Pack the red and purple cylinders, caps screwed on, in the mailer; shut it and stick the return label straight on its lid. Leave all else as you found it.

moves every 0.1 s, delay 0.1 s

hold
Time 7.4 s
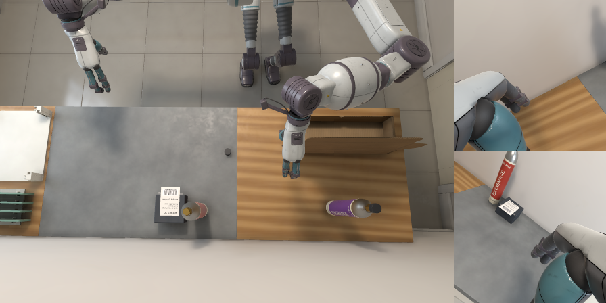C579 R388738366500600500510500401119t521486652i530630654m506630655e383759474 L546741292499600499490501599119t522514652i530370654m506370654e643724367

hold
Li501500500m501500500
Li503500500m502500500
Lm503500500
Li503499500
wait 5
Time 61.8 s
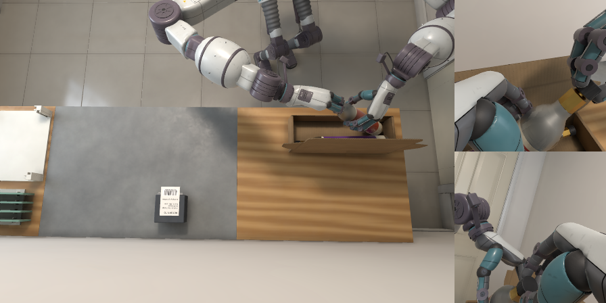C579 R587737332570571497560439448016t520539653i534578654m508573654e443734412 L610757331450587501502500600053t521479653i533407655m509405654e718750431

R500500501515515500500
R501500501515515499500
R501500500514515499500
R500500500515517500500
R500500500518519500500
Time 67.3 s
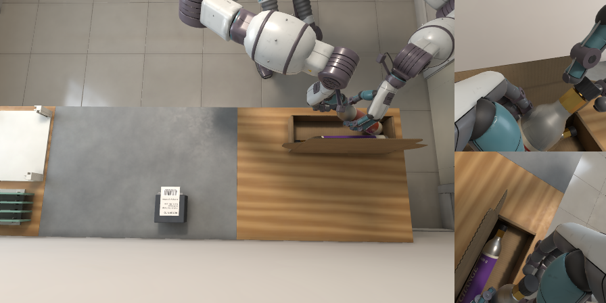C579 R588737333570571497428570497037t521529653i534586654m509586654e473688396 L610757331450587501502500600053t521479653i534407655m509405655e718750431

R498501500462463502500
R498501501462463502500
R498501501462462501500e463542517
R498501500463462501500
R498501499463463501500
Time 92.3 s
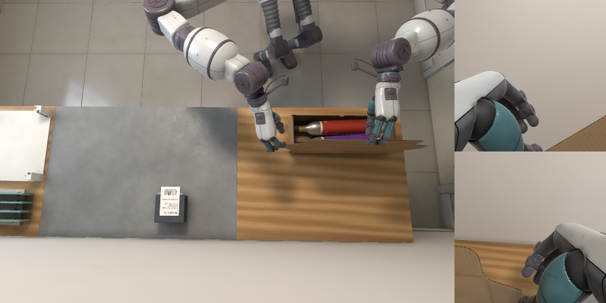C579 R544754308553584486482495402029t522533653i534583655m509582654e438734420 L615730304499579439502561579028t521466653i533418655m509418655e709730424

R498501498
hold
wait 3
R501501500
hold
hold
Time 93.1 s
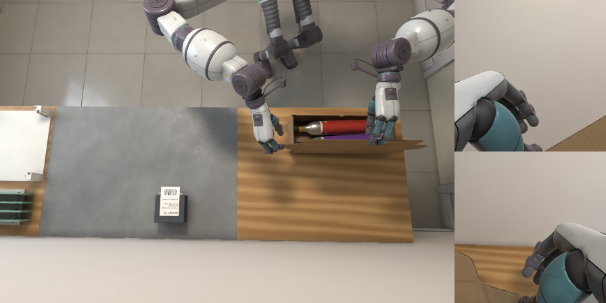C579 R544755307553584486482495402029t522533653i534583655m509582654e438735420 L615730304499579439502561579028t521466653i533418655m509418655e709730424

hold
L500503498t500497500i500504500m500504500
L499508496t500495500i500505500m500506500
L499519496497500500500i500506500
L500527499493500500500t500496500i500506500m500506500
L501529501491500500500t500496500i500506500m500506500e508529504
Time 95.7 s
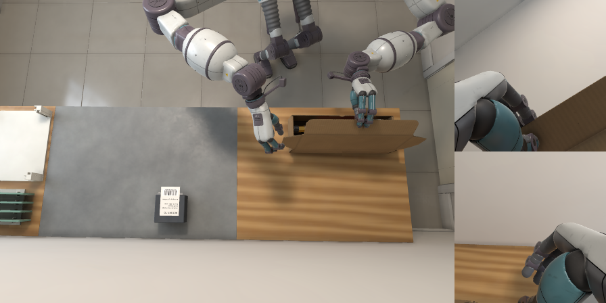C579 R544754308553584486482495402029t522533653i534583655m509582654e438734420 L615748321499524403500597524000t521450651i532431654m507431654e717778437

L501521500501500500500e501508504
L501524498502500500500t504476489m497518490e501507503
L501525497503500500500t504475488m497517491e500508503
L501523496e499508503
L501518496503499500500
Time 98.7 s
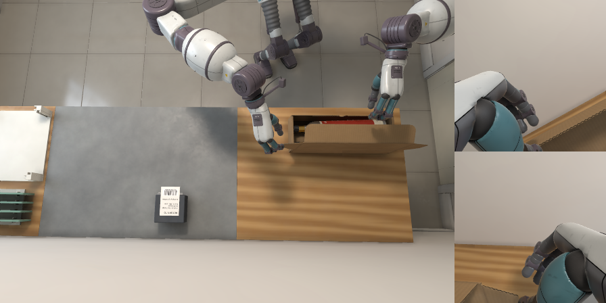C579 R544755307553584486482495402029t522533653i534583655m509582654e438735420 L627737326492590457498543590028t521466653i534418655m509418654e723736435

L554506479506500512500e521515521
L553504479507500513500
L552502479508500513500
L553506479509500514500
L553507479509500515500
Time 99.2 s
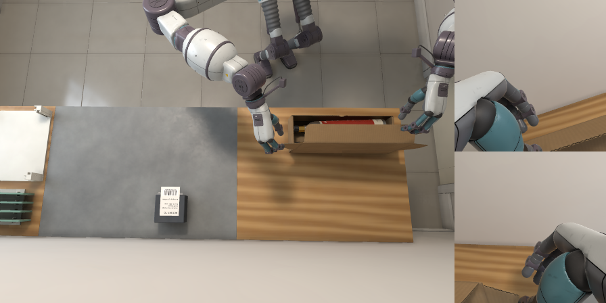C579 R544755307553584486482495402029t522533653i534583655m509582654e438734420 L654739316471591470490528595028t521466653i534418655m509418654e731743444

L552513480509500514500
L550518482509499513500e503512504
L547525484508499512500e502514503
L542529486507499511500e500515501
L533528489506499508500
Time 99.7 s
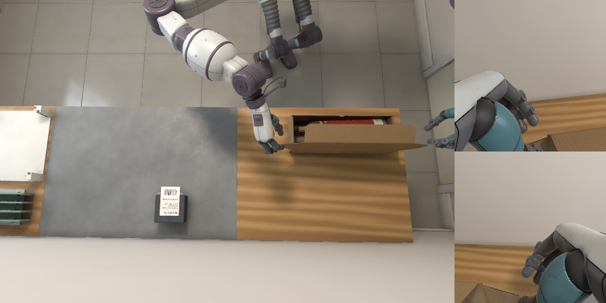C579 R544755307553584485482495402029t522533653i534583655m509582654e438735420 L679749308449585484485510598028t521466653i534418655m509418654e732750445

L523522493504499504500
L511512497
L503503499500500500500
L500499500
L499500500500500500500
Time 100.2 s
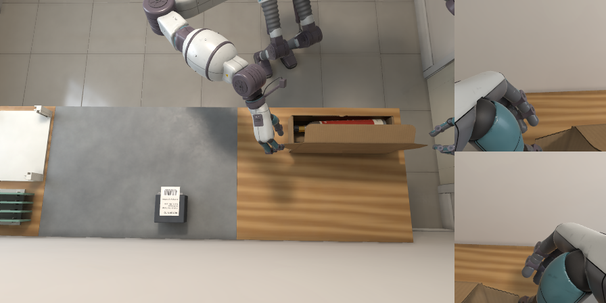C579 R544755307553584486482495402029t522533653i534583655m509582654e438735420 L685755306446583487485506599028t521466653i534418655m509418654e731753445

Rt500501500i500497500m500498500 Lt500499500i500502500m500501500
R503504499t500504500i500494500m500495500 L499502499t500496500i500505500m500504500
R505508498 L497504497i500505500
R508513497500499499500t500505500i500494500m500495500 L494508495t500496500i500505500m500504500
R511517496t500504500i500494500m500495500 L492512494t500496500i500505500m500504500
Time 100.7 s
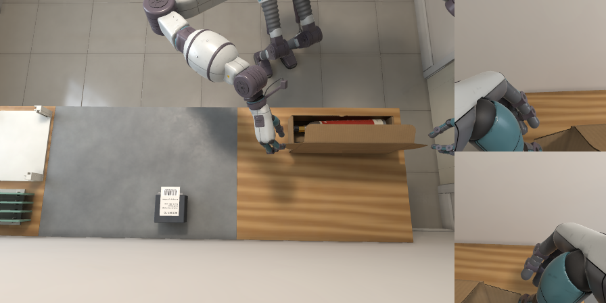C579 R546758307553583486482495402020t522537653i534577655m509577654e438734419 L684757305446583487485506599020t521462653i534423655m509422654e731754444

R513520496t500504500i500494500m500495500 L490516495t500496500i500505500m500504500
R514521496t499504500i500494500m500495500 L488519496t500496500i500505500m500504500
R512518497500502500500t499504500i500494500m500495500e505496492 L489518498500499500500t500496500i500505500m500504500
R509514499500504500500t500505500i500493500m500495500e503500494 L491514499500496500500t500496500i500506500m500504500
R504508502500507500500t500505500m500495500e502498497 L495508501500493500500t500496500i500506500m500504500
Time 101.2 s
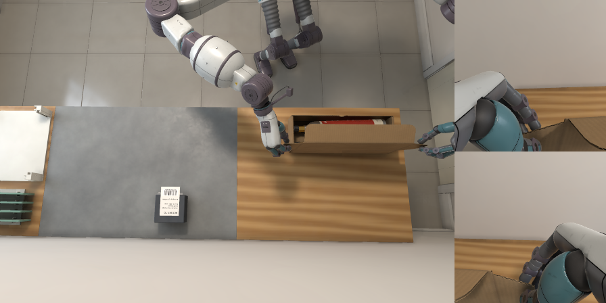C579 R552768305553583485480495402005t521543653i534567655m509570655e441731415 L679765303446583486482505598007t522457653i534430655m509428654e729758443

R502502503499509500500t500505500i500497499m500495500e501497498 L498502503500491501500t500496500i500505500m500504500
R501499504499510499500t500505498i499495498m500497498 L500500505500490501500t500496500m500504500
R501500504500510499500t502519493i498490496m499491495 L500500504500490500500t499500500m501500500
R501500504500510500500t504532486i496484493m498486491 L499500503500490500500t501488496i498507497m500505497e506496507
R501500504500511500500t506535484i495484493m498484491 L499501505500490501500t503474489i497513494m499512493
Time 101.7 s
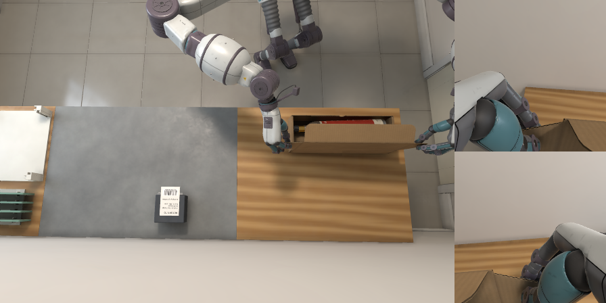C579 R553768306551582475463495407000t520547653i534562654m508567654e442730414 L678766304449583476465505594000t521454653i534435655m510430655e732758447

R502500508500513500500t506535484i495484493m499483491 L499501509500488501500t505465484i496517492m498517491
R502501513501515500500 L498501513500485500500
R504501516501515500500i499483492 L497500516500484500500i495517492m498517491
R506501516500514500500 L494500517500486500500m497517491
R511499514500510500500 L490499515501491500500
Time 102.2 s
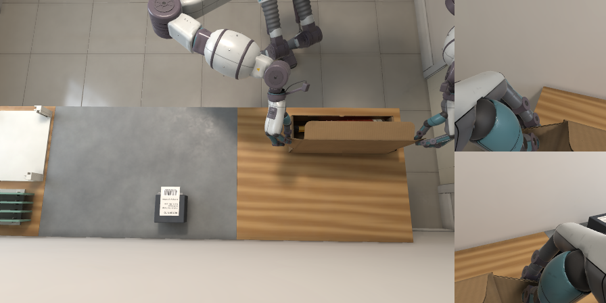C579 R553769312544582463441496419000t521547652i537560654m512567654e445725411 L677766310455582464443505582000t521451652i534437654m511431654e736758452

R516498512500505500500i492487494m495482490 L486498512501496501500e501495500
R517497509 L484497509e500496499
R515497506i492483492m498486492 L485497505500501500500i494520491m500513493
R510499503i495479491 L488498503t504467484i494522490m500510495
Rt505535484i495477490m503491495
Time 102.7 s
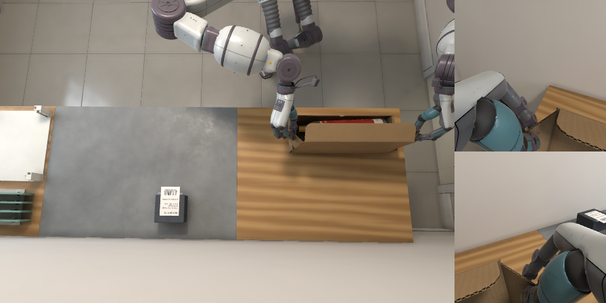C579 R558768316542582460436496423000t522547653i535567656m509562652e448721407 L673766314457581461439505579000t522452653i527431655m508437652e736757452

Li501525489m499508496
Lt501467484i496523490
Ri493478490m499492495
Li497526489m500506497
Li503527489m500508496
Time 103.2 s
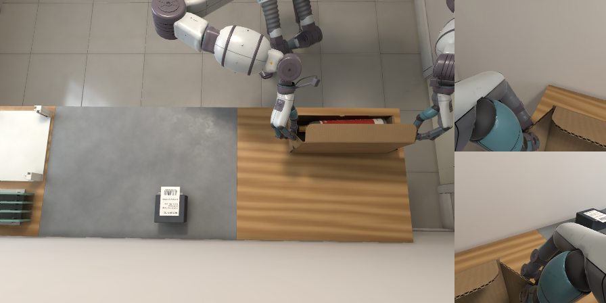C579 R557768316542582461436496424000t523546653i538566656m508561652e448720407 L672766314457582462439505579000t522451652i526431655m508436652e736757452

Rt500535483m500493496
Rt502535483i490480491m499490494 L494498499t499468485i497524490m500507497
hold
Lt497468485i497526488m500506497
Rt503529488i496481492m501491495 Lt501473488i504527488m499507496
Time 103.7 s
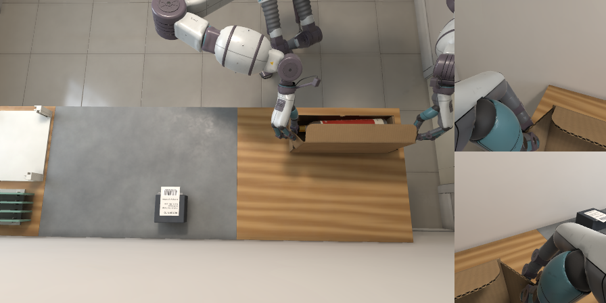C579 R558768316542582461436496423000t522547653i533567656m506561651e449720406 L673766314457582462438505579000t522451652i526431656m508436653e736757452

R504500502500496500500t502513496i500492497m501496498 L495500502500504501500t500488496i502513496m500503499
R506500504500493500500t501500500i501499500m501500500 L491498504499507501500t498500500i495501499m500499500
R508499506500489499500t499500500i499500500m500501501 L488498506499511501500t497501500i494500500
R510499508499486499500t499500499m499502500 L490499508499514502500t498500499i497501499m500498500
R511500507499485499500t498501499i499499499m499503500 L491500507499515502500t498500499i499502499m500498500
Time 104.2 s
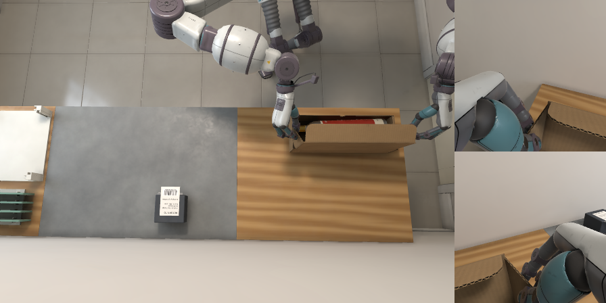C579 R560768318547581465446496416004t525542654i535572657m507561652e446724410 L670765316452581466448505585004t524454653i524425657m508435653e737758454

R511500505499484500500t497501499i499499499m499504500 L490501505499516501500t498501499i501499499m500496500
R511500503500484500500t496500498i499502498m500508501 L489500504500516501500t497504499i505499498m500493501
R511500502500483500500t494498498i500506497m501512502 L489500502500517501500t495507499i508496498m500491501e499499498
R506501501500482500500t493495498i501510497m502515503 L494501500500517500500t494510499i511499496m500490501
R495501499500482500500t497491499i500509495m502515502 L504500498500517500500t497512500i509495496m500489501
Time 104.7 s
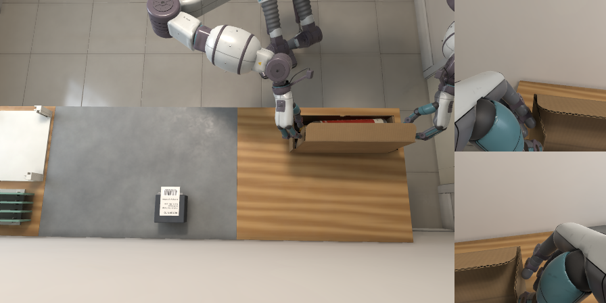C579 R564768320554581478469495405021t521537653i533582655m507575653e442729414 L667766318445581479471505596022t521463653i531418655m508423654e738759455

R480500496500483500500t500489500i500511496m502514501 L517499495500517500500t500510500i507491496m500489500
R470499491501483500500t501493501i500508497 L528499490500517500500t501505501i505491498
R468498484503483501500t501498501i500504500 L531497482502517499500m501496500
R472496477504482502500i500498503 L527496475504517497500i500497501
R482495472503482503500i500495503 L515495470503518496500i496502503m501499500
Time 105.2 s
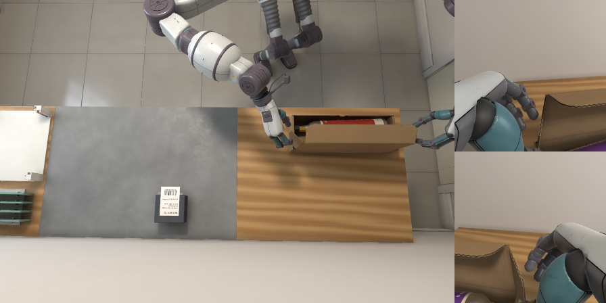C579 R552767315556583498499498400043t521527653i533593652m509588654e437738421 L680764313444583499502503600042t521473654i538408652m509412654e732758446

R492497469502483504500 L505498468502518496500i496503503
R501498472501485503500 L498499472500515496500
R504499478500489502500 L495500479500511496500
R503499488499494501500 L496500489500506497500i499501500
L498499496
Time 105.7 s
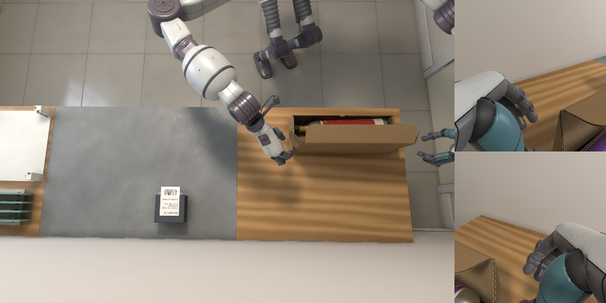C579 R550766303550586512523500403040t521528653i533588654m509588654e444726411 L680764301449585514526500597041t521473654i534411654m509412654e713750427

R500499501499500500500
hold
R501501500
R503501499500499500500 L498501499
R505501498500498501500 L496500499499502500500
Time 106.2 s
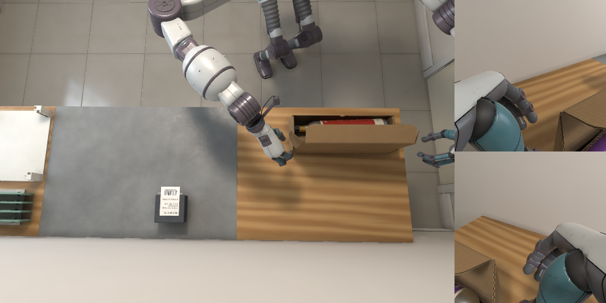C579 R551766303550586512523500403040t521528653i533588654m509588654e444725411 L679764301450586513526500597041t521473654i533412654m509412654e713750427

R510500497500496501500e507495491 L492500498499504500500
R515501496500494501500 L488501498500505499500
R518501498500494501500 L485501500500505499500
R518500502500495501500 L485500503500505499500e498498500
R518499508 L485499509
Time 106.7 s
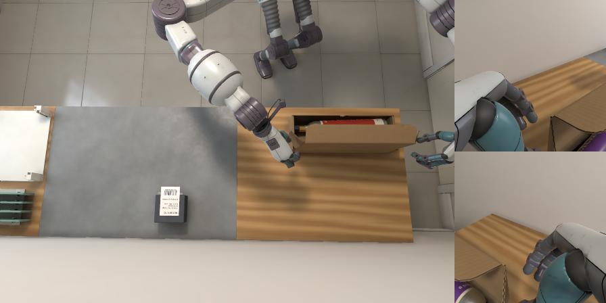C579 R558766302547587516532500405040t521528653i533588654m509588654e449721406 L673765301452586517534501594041t521473654i533412654m509412654e710749424

R517499512499498500500 L484498514
R516501516 L485501517500501500500
R514504517t501500500 L486503518
R511506519499501500500 L490506519498500501500
R508509521497500500500t502500500 L493509521496500501500
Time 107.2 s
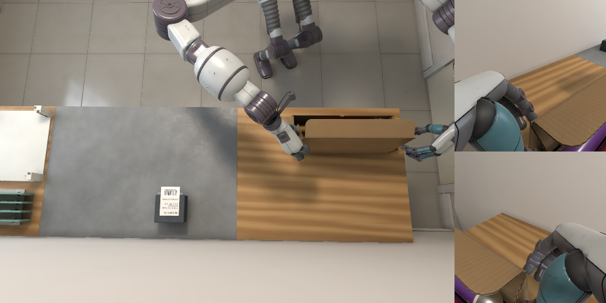C579 R566768310547587516533499406040t520528653i533588654m509588654e449721406 L666766309453587516535502594040t520472653i533412654m509412654e718754431

R504511523493500500500 L497511522493500501500t502500499e525520527
R501513522489500500500t503499500 L499512522489500501500t503500499e527522532
R499514522486500500500 L501514522486500501500
R499515521484500500500 L502516522484500501500t502501500i500501500
R497516518484500500500t502499500i500498500 L504517519484500501500t501496500i500503500m500502500
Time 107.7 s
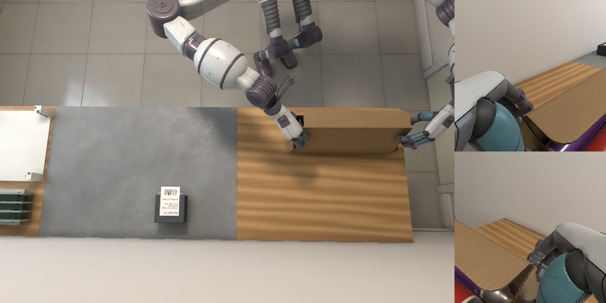C579 R566774321547588497533479408042t522528653i534590654m509588654e440733416 L666772319453588497535522591042t521473653i534409655m509412654e731767447

R495516515485500500500i500497500 L506516515486500501500t501489499i499507499m500505499
R495513511489500501500i500496500 L506514510489500500500t502483497i499510498m500508498
R496510507493500501500t500502500i499498500m500499500 L505510506493501500500t501486497
R498506503496500500500t499506499i499497499m500497499 L505504504497501500500t501494499i499507499
Rt498500500i499498500m500499500 L507499502t500503501i500504500m500503499
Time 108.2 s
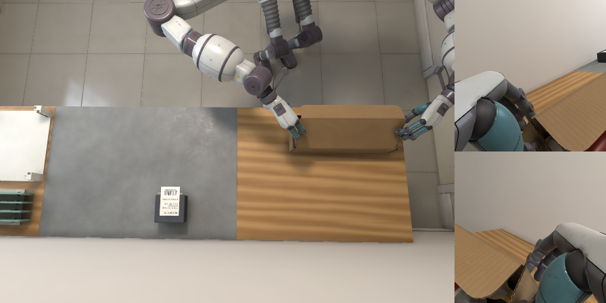C579 R565779325547586480533462414040t522529653i534590655m509588654e435743424 L668776324453586481535538585026t521460651i534413654m509414654e736776458

Rt499499500i500497500m500501500 L511491502t500506502i500502500m500502500
L514485503
L512478504500498499500t500507501i500501500m500498501
R500501500i500496499 L507474505501497498500t500508501i500497501m500495501e508480503
L496472507503494496500
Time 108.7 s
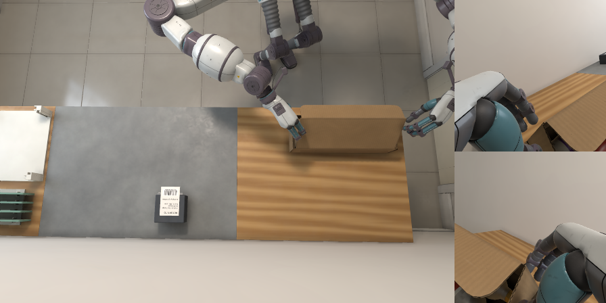C579 R565779325547586480533462414041t521528653i534590655m509589654e435743424 L673768326454587480534537586034t521468653i534414655m509414654e738771460

Ri500495499 L483472509504491494500i500498500m500497500
L469477510505490491500
L460481510507489489500
Ri499495499 L453488508508488489500
L450493506509488489500
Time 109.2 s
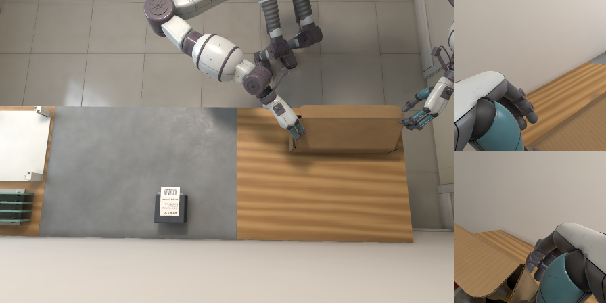C579 R565779325547586480533462414041t521528653i534590655m509589654e435743424 L657757331471594484521523595040t521472653i534412655m509411654e738755453

Ri499494499 L449498504510489489500e474468462
L448500502510490488500e467467458
L448502500510492488500e461469457
Ri499494499 L449502498511493489500e457471458
Ri499493499 L457505497510494491500e459477464
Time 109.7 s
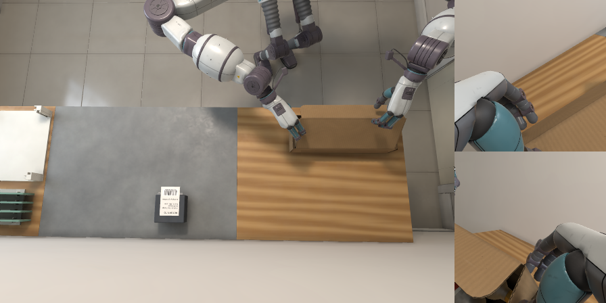C579 R565779325547586480533462414041t521528653i534589655m509589654e435743424 L631758332492600499507502600040t521472653i534412655m509411654e720739432

L467509497507495492500
R497497502 L480511499504497495500
R492491503 L489513500502499497500
R486483505 L496511501501500499500
R482478506i500494499 L499508501
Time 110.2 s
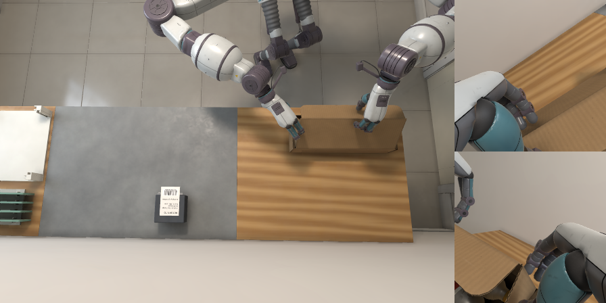C579 R562775326547586480533462414039t521528653i533587654m509589654e434747427 L621764331500600507501493600040t521472653i534412655m509411654e709737424

R483479505
R487484503i501503501 L500504501
R493491501i500505501 Li500499500m500501500
Ri500505501
hold
